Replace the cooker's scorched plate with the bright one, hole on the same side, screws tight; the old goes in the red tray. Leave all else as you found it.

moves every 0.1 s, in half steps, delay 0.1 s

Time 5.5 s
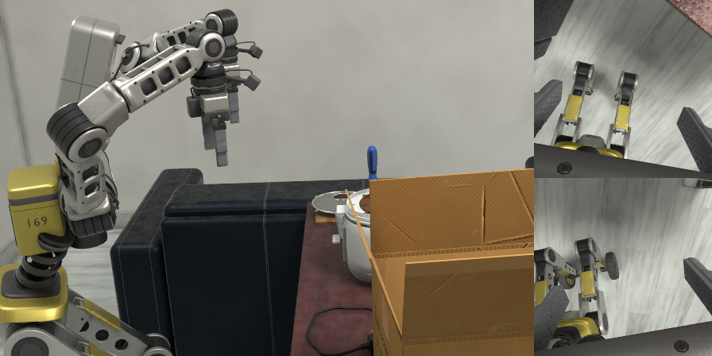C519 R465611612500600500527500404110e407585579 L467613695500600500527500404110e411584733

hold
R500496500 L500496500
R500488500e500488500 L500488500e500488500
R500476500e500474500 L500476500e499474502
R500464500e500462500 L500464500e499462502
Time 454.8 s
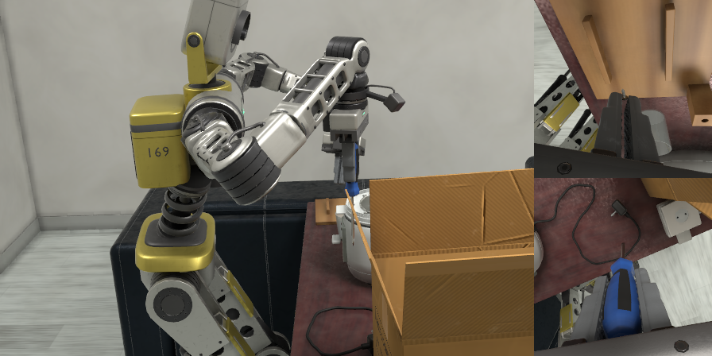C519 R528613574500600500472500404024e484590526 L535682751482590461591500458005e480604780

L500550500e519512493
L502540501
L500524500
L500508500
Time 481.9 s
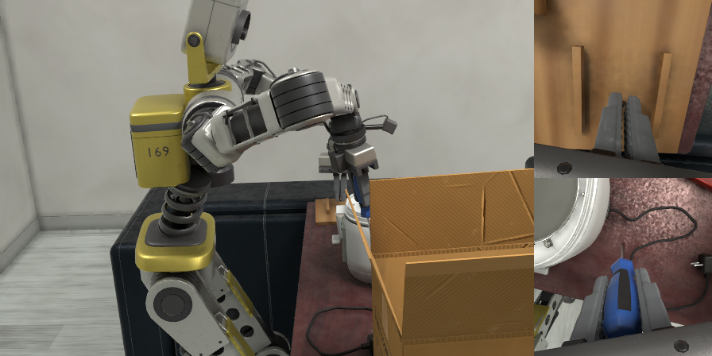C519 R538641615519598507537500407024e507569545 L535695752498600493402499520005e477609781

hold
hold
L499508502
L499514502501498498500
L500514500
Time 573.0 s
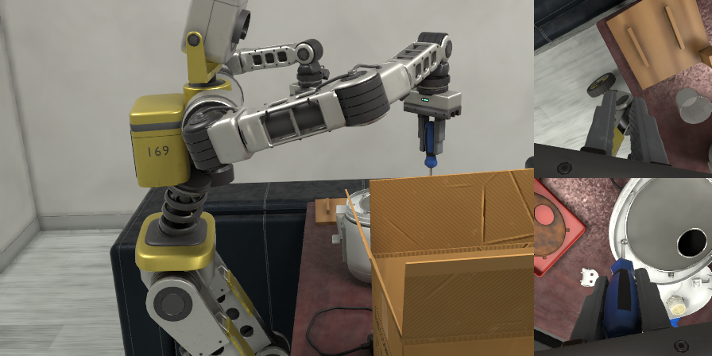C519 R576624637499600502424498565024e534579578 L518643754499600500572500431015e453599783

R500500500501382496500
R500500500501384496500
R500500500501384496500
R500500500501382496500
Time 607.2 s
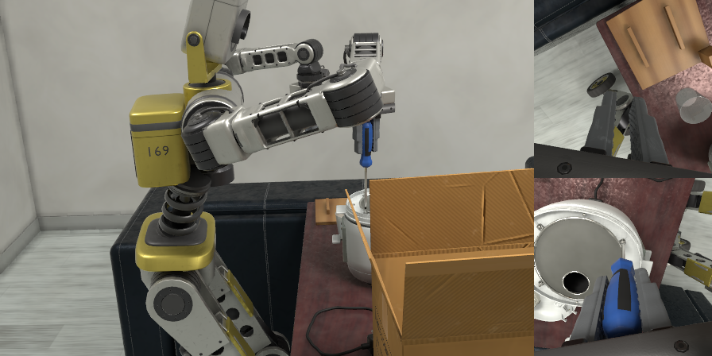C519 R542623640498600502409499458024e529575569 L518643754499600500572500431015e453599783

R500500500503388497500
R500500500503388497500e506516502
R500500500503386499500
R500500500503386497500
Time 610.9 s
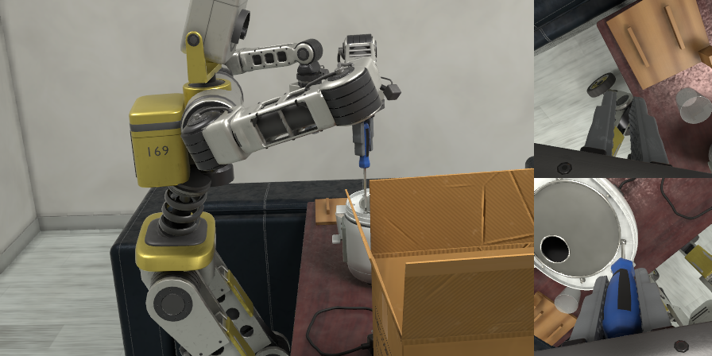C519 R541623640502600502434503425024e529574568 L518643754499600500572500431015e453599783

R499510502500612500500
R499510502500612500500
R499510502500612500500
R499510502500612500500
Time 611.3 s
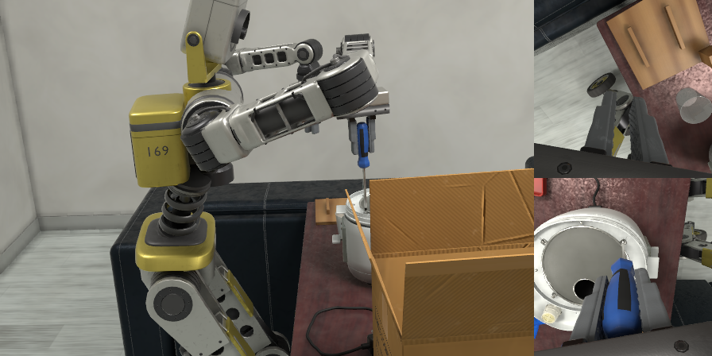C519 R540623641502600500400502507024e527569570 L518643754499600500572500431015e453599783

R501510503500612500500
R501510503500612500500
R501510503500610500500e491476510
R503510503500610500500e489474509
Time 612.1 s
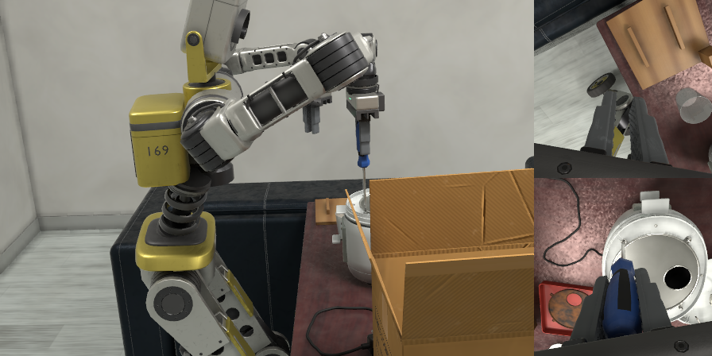C519 R541623642499600498501502600024e524560573 L518643754499600500572500431015e453599783

R504510499500612500500
R504510499500612500500
R504510499500610500500
R503510499498598499500
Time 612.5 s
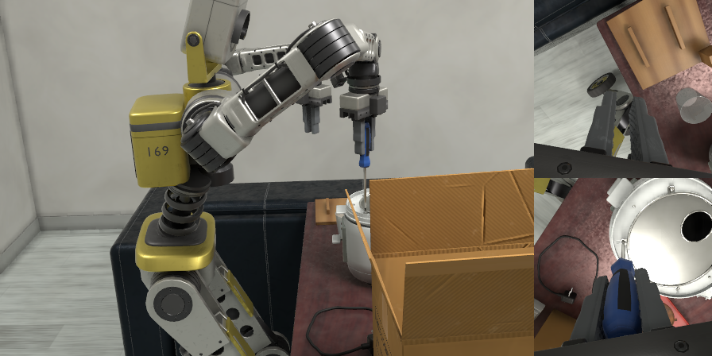C519 R541623642498600499573502568024e521555575 L518643754499600500572500431015e453599783

R503510499498580499500
R503510497500548500500
hold
hold
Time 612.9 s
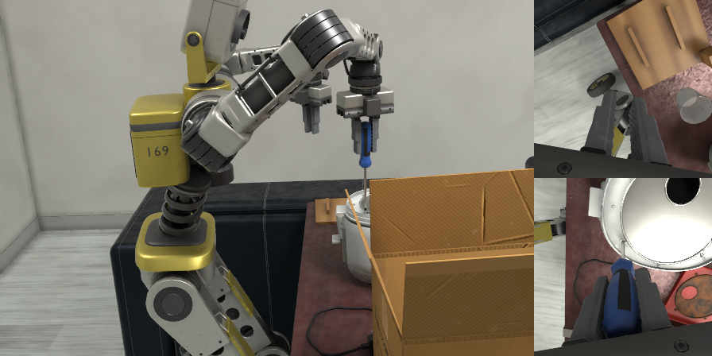C519 R542623642497600500596503529024e518552576 L518643754499600500572500431015e453599783

hold
R501502498500492500500
R501496498500476500500
R501494498500450500500
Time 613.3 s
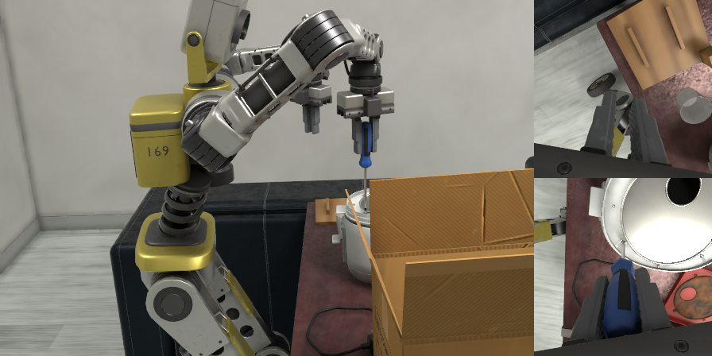C519 R542623641497600500594503533024e518552576 L518643754499600500572500431015e453599783

R500496500502424501500
R500500500504404501500e514522488
R501500498504392499500
R499500497504388499500
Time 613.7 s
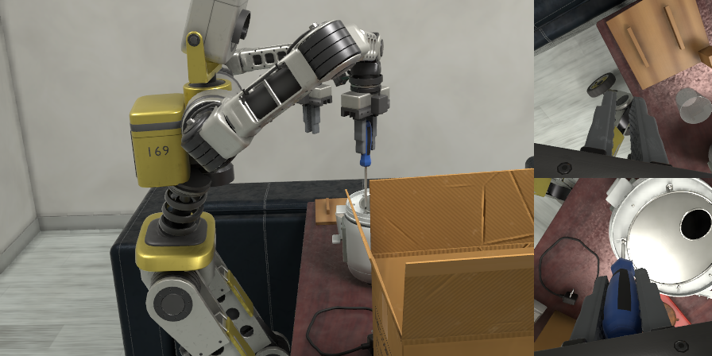C519 R542623641497600500559502581024e521556574 L518643754499600500572500431015e453599783

R499500497504388499500
R501500498503388499500
R501500498503386499500
R501500498504386501500e511526493
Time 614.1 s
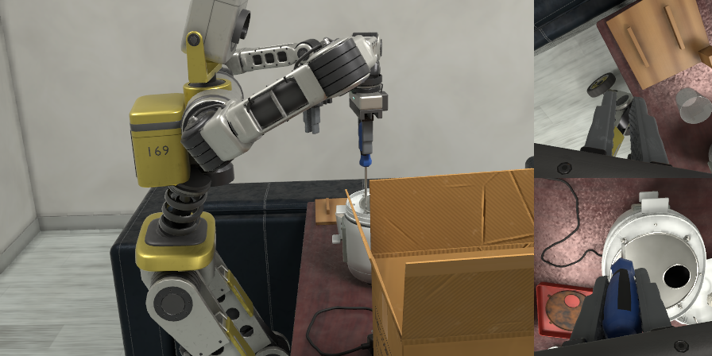C519 R542622641498600500480499598024e524562571 L518643754499600500572500431015e453599783

R501500498504386501500
R501500498504386499500
R501500498505388497500
R501500498505388497500e508522494
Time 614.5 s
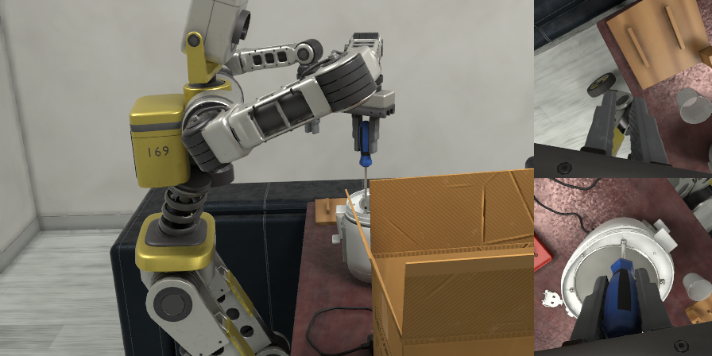C519 R542622640497600501413497549024e527568570 L518643754499600500572500431015e453599783

R501500498503386499500
R500502500503386499500
R502502501503386497500
R502500501505386497500e505518497
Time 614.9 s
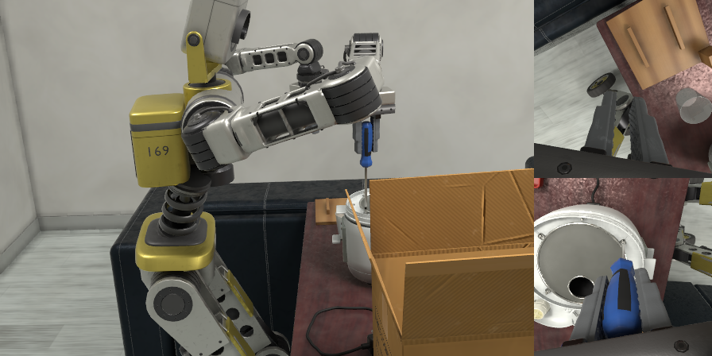C519 R542623640498600502405498468024e529574569 L518643754499600500572500431015e453599783

R500498500504388499500
R500500500503388499500
R500500500503386497500
R500500500503386497500
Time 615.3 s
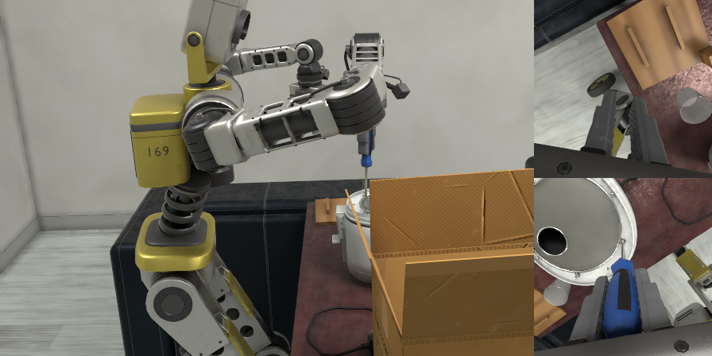C519 R542623640497600503461501408024e530578569 L518643754499600500572500431015e453599783

R498500499503386497500e504512501
R499500502503386497500
R499500502503388497500
R499502502503400497500
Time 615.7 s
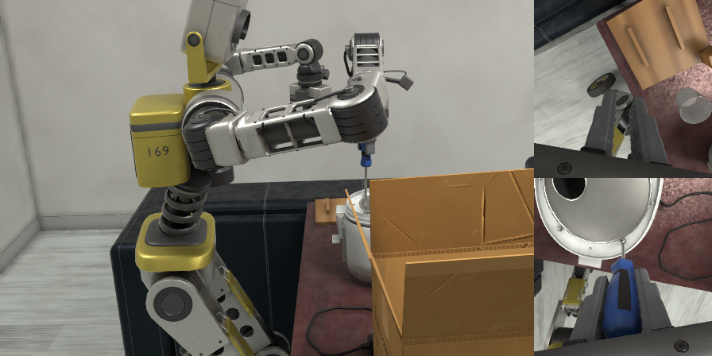C519 R542622640497600503543504410024e531582569 L518643754499600500572500431015e453599783

R498502499501418496500
R498502499501452498500
R500506500
R502508501500498500500
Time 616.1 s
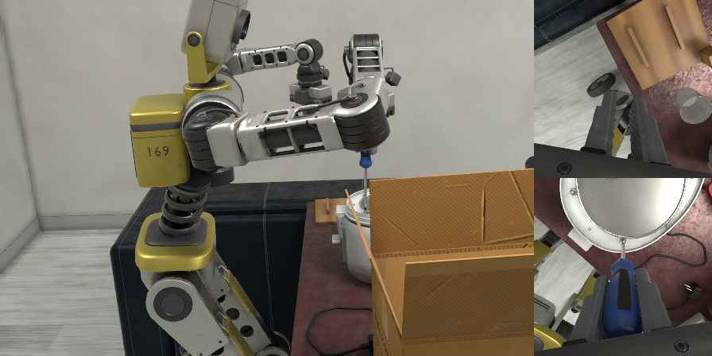C519 R542623640498600503581504441024e532586569 L518643754499600500572500431015e453599783

R500508500
hold
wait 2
R502502501
R502496501
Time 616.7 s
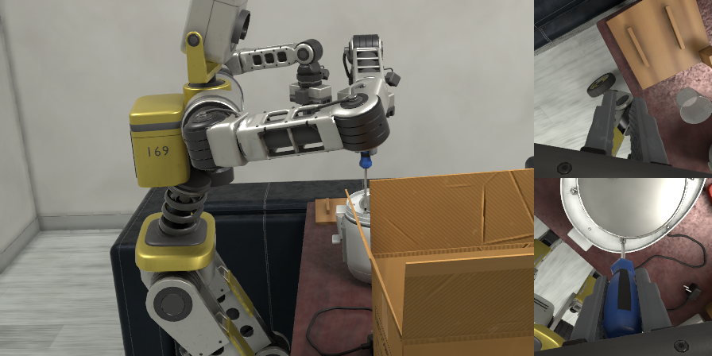C519 R542623640498600503581504441024e533586570 L518643754499600500572500431015e453599783

R502498501
R500502500
R500508500
R500508500
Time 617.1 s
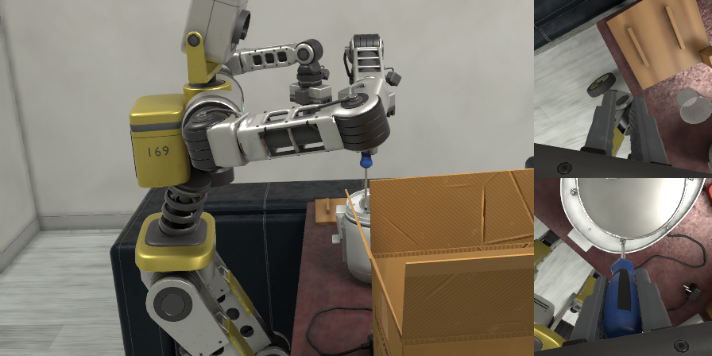C519 R542623640498600503581504441024e533586570 L518643754499600500572500431015e453599783

R500510500
hold
hold
R500510500500514500500
R499510502498526499500
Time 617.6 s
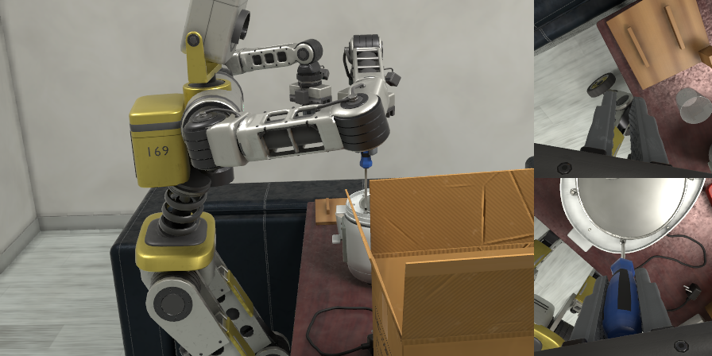C519 R542623640498600503578503438024e533586569 L518643754499600500572500431015e453599783

R496510507493520496500
R492510512489512495500e506482523
R495510509491528495500
R499510502498552499500
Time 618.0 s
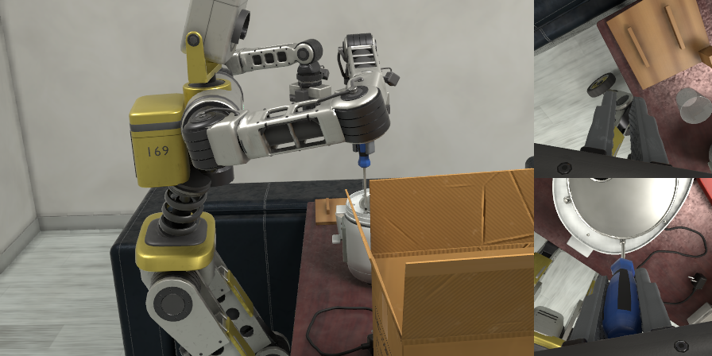C519 R540623642502600497567496426024e533582573 L518643754499600500572500431015e453599783

R505510491507568504500
R507510485513576506500
R505510489510590503500
R501510496502604501500e491484489
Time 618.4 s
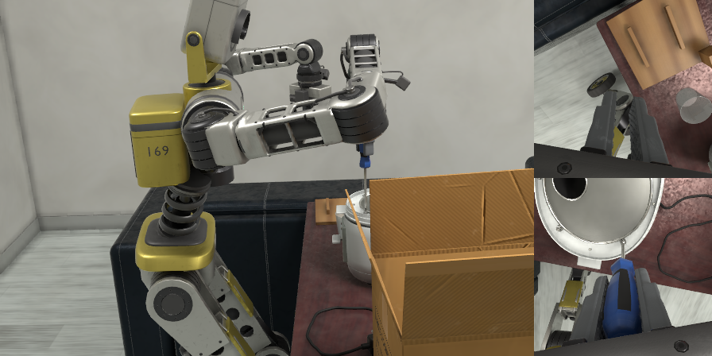C519 R541623640499600503527503404024e532583570 L518643754499600500572500431015e453599783

R497510501497610501500
R498510499500612500500
R498510499500612500500
R498510499500612500500
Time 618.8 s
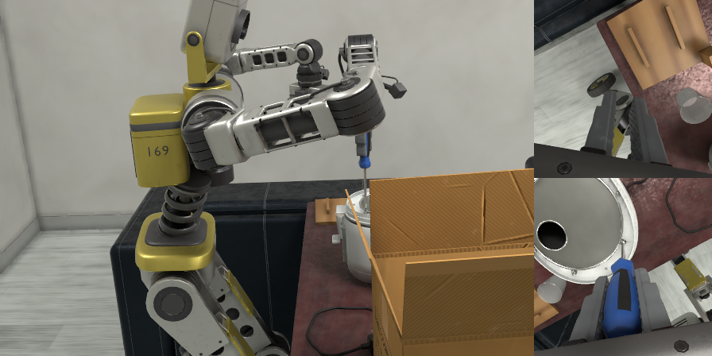C519 R541623640501600502441502419024e530578568 L518643754499600500572500431015e453599783

R497510501500612500500e493478502
R499510502500612500500e493476502
R499510502500610500500e494480505
R499510502500610500500e494482505
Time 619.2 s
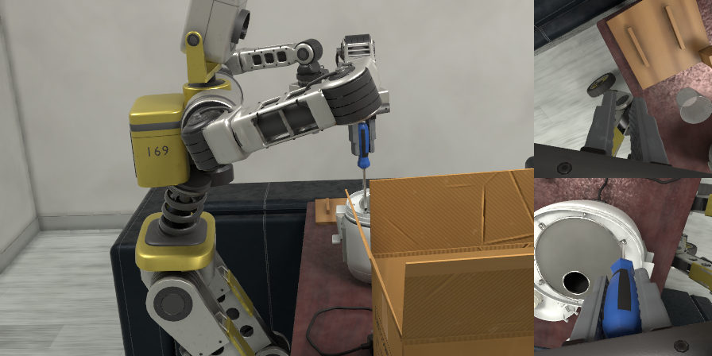C519 R540623641502600500403502476024e529574569 L518643754499600500572500431015e453599783

R501510503500612500500e494480506
R501510503500612500500e494480506
R501510503500612500500e495480509
R501510503500612500500e493478508
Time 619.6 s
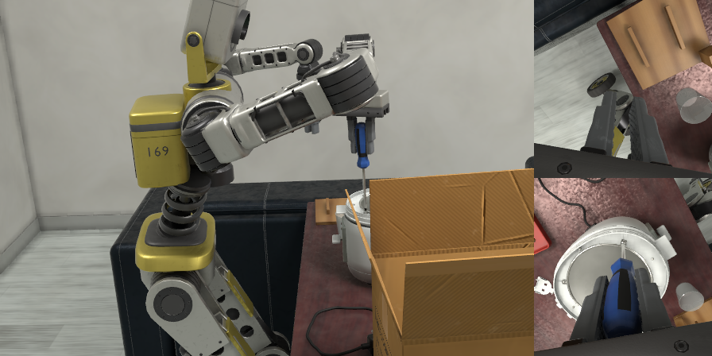C519 R540623641502600499416502554024e528570570 L518643754499600500572500431015e453599783

R503510503500612500500e493478508
R504510501500612500500e493480508
R504510501500612500500e491480508
R504510501500612500500e489478507
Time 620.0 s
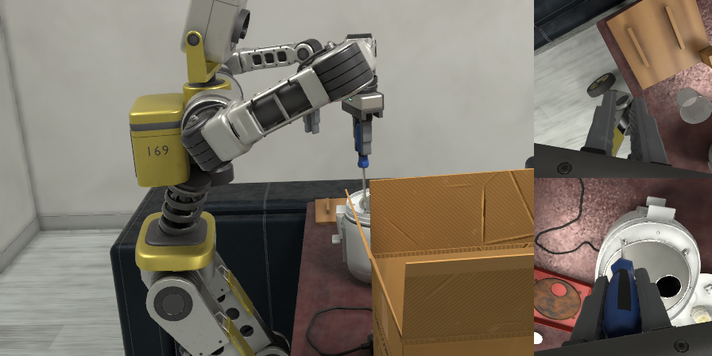C519 R540623642500600498481502598024e526564572 L518643754499600500572500431015e453599783

R504510501500612500500
R504510499500612500500
R504510499500610500500
R504510499498608499500
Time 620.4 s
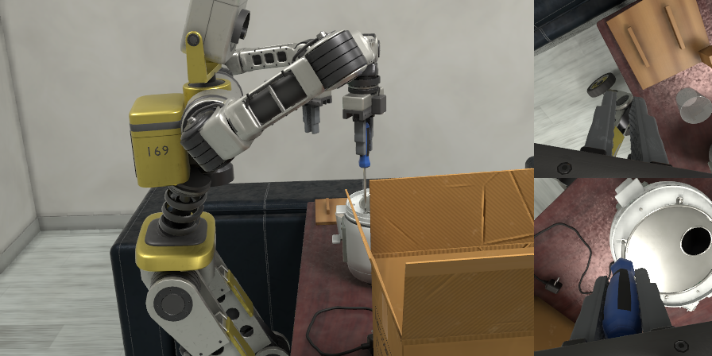C519 R541623642498600499565502576024e523559574 L518643754499600500572500431015e453599783

R503510499498598499500
R503510497500582500500
R503510497500548500500e491486503
R503510499500518500500
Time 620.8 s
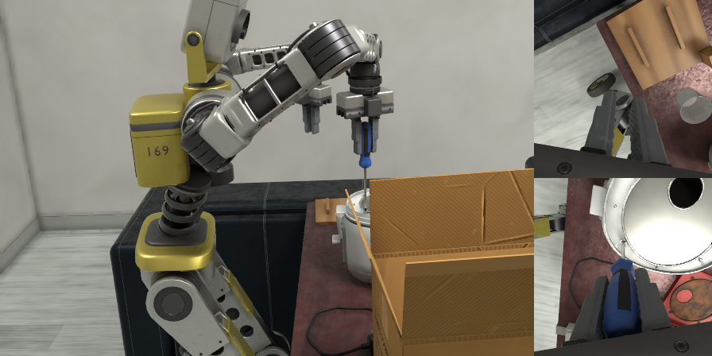C519 R541623642497600500595503531024e521555575 L518643754499600500572500431015e453599783

hold
hold
R501502498500492500500
R501496498500476500500
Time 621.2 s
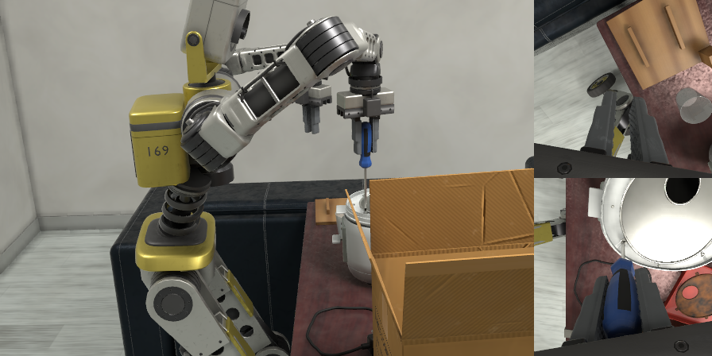C519 R542623642497600500596503529024e520554575 L518643754499600500572500431015e453599783

R501496498502448501500
R500496500502424501500
R501500498502404501500
R501500498504394499500
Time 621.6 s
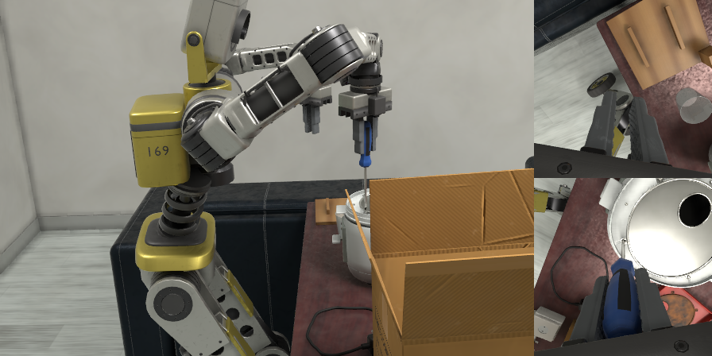C519 R542623641497600499574503567024e522557574 L518643754499600500572500431015e453599783

R499500497504388499500
R499500497504386499500e511524491
R501500498504386501500
R501500498502388501500
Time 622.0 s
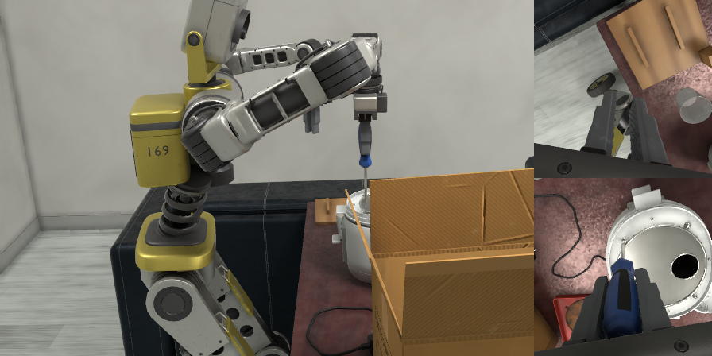C519 R541623641498600500500500600024e525563571 L518643754499600500572500431015e453599783

R501500498504388499500
R501500498504386499500
R501500498504386499500e508522496
R501500498504386499500
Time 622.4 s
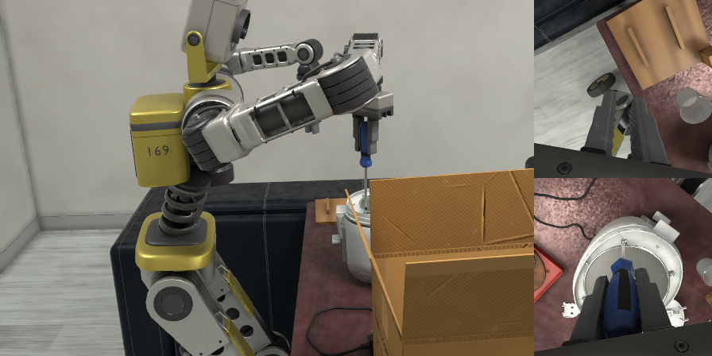C519 R542623640497600501425498566024e527570570 L518643754499600500572500431015e453599783

R501500498505386497500
R501500498503388497500
R500500500503388499500
R502500501503386499500e506518500
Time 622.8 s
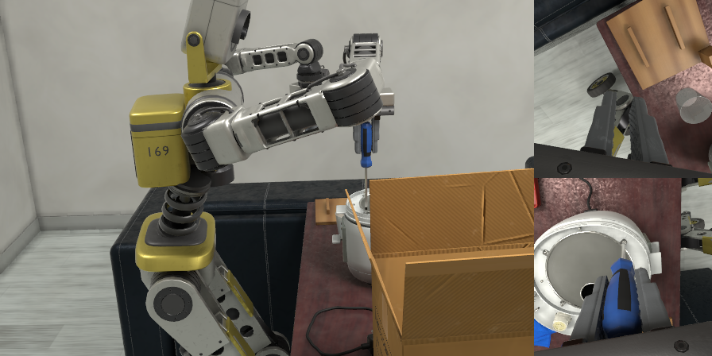C519 R542623640498600502401498489024e529575569 L518643754499600500572500431015e453599783

R502502501504386499500
R500500500505386497500
R500500500503386497500
R500500500503386497500e506516502
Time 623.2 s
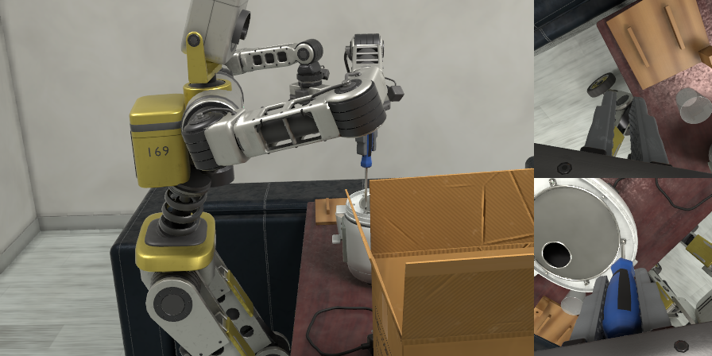C519 R542623640498600503443501418024e531580569 L518643754499600500572500431015e453599783

R499500502503388497500
R500500500503388497500
R498500499503386497500
R499500502503388497500
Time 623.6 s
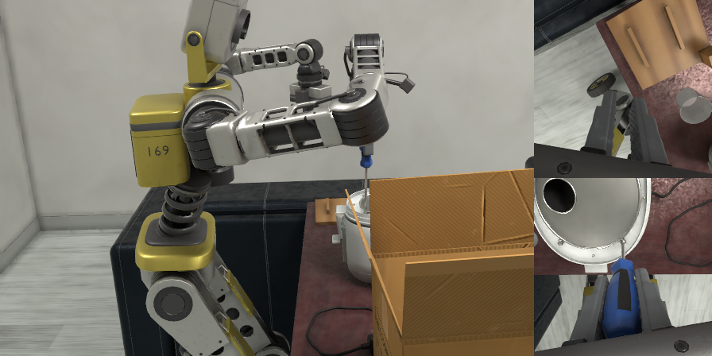C519 R542623640498600503533504406024e532585569 L518643754499600500572500431015e453599783

R499502502501400496500e503510503
R499502502501418496500
R498502499501452498500
R500504500500482500500
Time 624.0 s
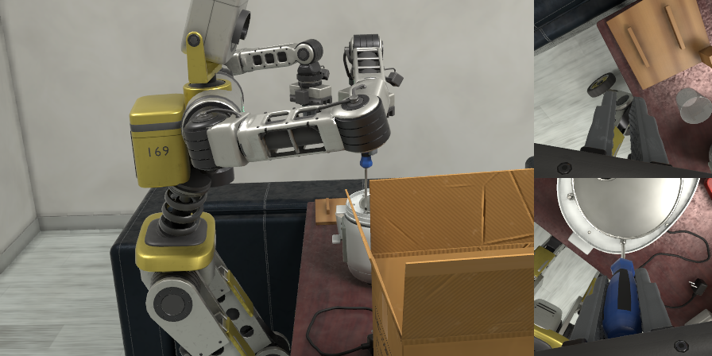C519 R542623640498600503579504438024e533587570 L518643754499600500572500431015e453599783

R500508500
R500510500
hold
hold
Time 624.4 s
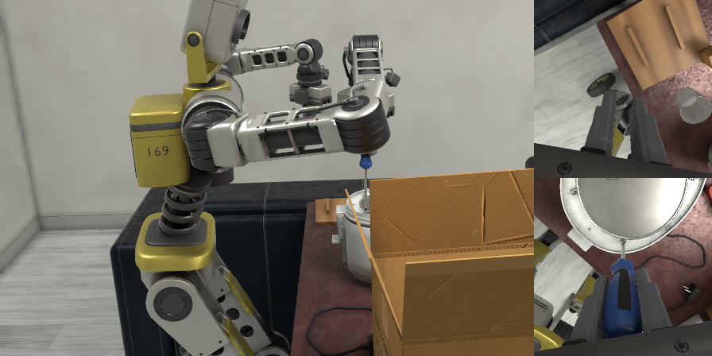C519 R542623640498600503581503441024e533587570 L518643754499600500572500431015e453599783

R500510500499526502500
R500510500497546501500
R496510507493534496500e502484513
R492510512490516493500e502468521
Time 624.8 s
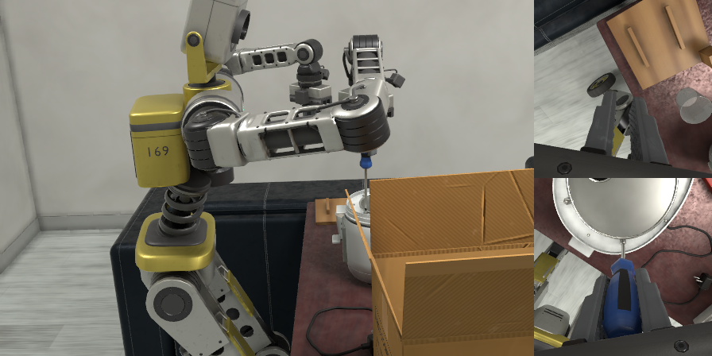C519 R542623641499600502568503427024e533587570 L518643754499600500572500431015e453599783

R493510510491520495500e499468516
R499510502498536499500e497484503
R505510491507554504500e492500479
R507510483513572506500e487506462
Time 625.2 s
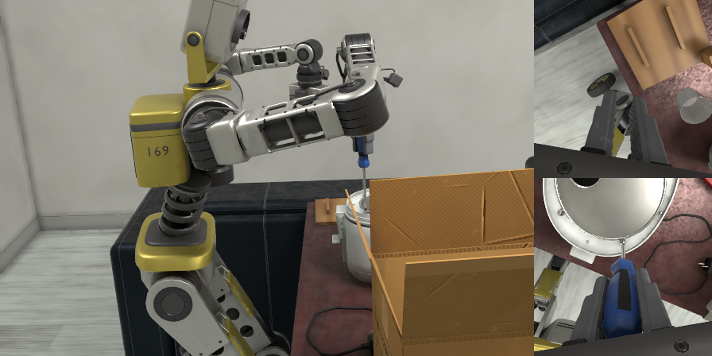C519 R541623642501600499547499412024e532581571 L518643754499600500572500431015e453599783

R504510489510590503500e488500471
R499510496501604503500e492488491
R497510501497610501500
R497510501497612501500
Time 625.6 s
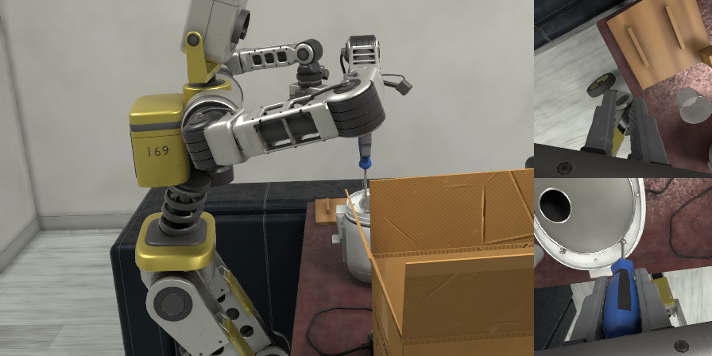C519 R541623640500600502479503402024e530578568 L518643754499600500572500431015e453599783

R498510499500612500500
R498510499500612500500
R498510499500612500500e492478500
R497510501500612500500e491474501
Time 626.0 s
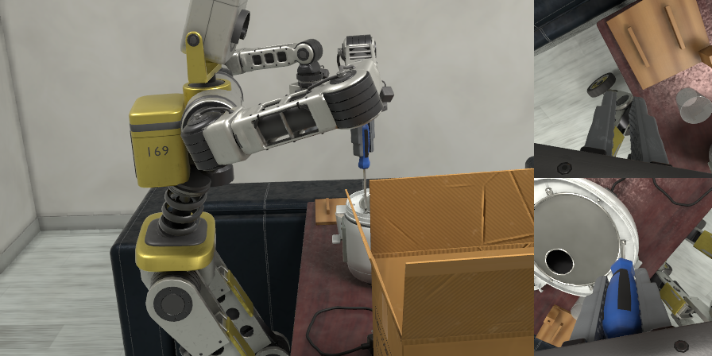C519 R541623640502600501420502439024e529576568 L518643754499600500572500431015e453599783

R499510502500614500500e494480505
R499510502500614500500e498490506
R499510502500612500500e498490506
R501510503500612500500e496484507
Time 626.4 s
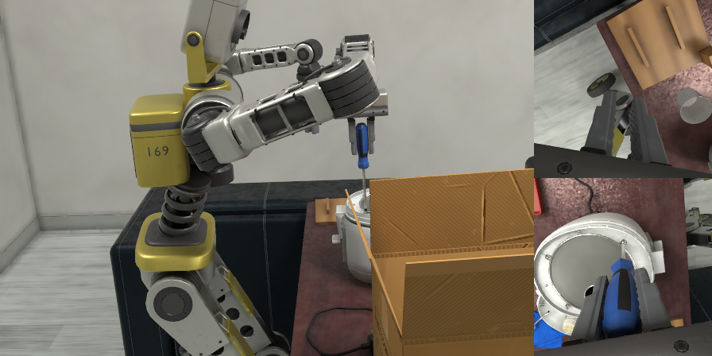C519 R540624641502600499403502526024e528570570 L518643754499600500572500431015e453599783

R501510503500612500500e495480509
R501510503500612500500e493478508
R503510503500612500500e493478508
R504510501500612500500e493480510
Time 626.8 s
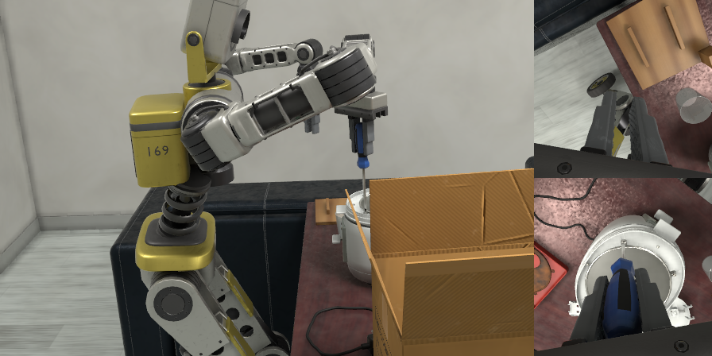C519 R540624641501600498443502582024e527567571 L518643754499600500572500431015e453599783

R504510501500612500500e491480508
R504510501500612500500e489478507
R504510499500612500500e489476509
R504510499500614500500
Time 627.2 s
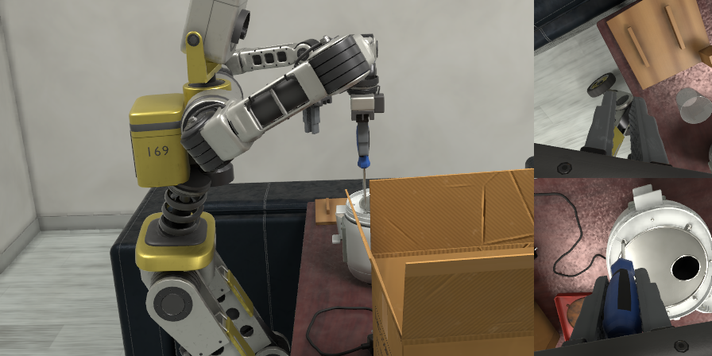C519 R541624642499600498520502598024e524562573 L518643754499600500572500431015e453599783

R504510499498614499500
R503510499498610499500
R503510497500598500500e481472509
R503510497500580500500e480472511
